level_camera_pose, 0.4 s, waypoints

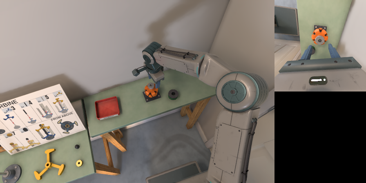R 3 766 453, -1 100 1, -49 -1 87, 56. Base. Camera 907, -10 88 46, 99 11 0
R501691363499600501451499587056 B500500500

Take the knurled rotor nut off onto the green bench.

R497692362499600501468499595056
